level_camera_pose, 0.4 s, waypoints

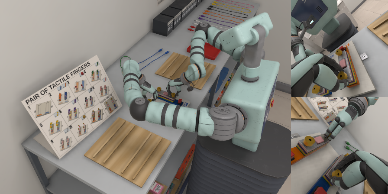R 156 930 1031, 0 100 0, -91 0 42, 15, tips 13 25 104, 18 52 105, 3 54 105. L 31 930 984, 0 100 0, -99 0 17, 16, tips 13 -26 104, 17 -55 105, 3 -53 105. Base. Camera 1847, 1 68 74, 100 -1 0
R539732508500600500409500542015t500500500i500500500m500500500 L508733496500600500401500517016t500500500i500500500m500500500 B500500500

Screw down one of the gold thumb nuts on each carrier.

R539732507500600500409500542001t501505499i500497499m500498499 L508732496500600500401500517001t499492498i500506498m501503499
